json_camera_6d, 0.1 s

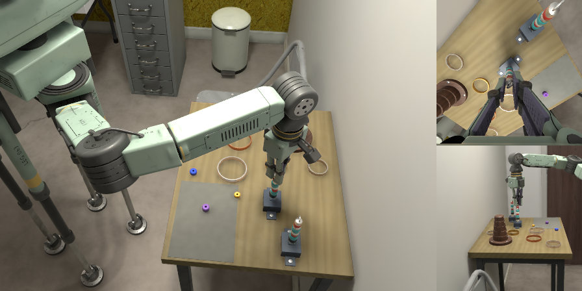R 143 63 906, 0 64 77, -72 53 -45, 13. Base. Camera 875, 1 -64 -77
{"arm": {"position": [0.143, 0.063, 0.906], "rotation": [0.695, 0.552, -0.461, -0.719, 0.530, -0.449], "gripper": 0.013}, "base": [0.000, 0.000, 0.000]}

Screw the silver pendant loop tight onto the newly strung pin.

{"arm": {"position": [0.144, 0.065, 0.906], "rotation": [0.292, 0.736, -0.611, -0.956, 0.223, -0.189], "gripper": 0.000}, "base": [0.000, 0.000, 0.000]}
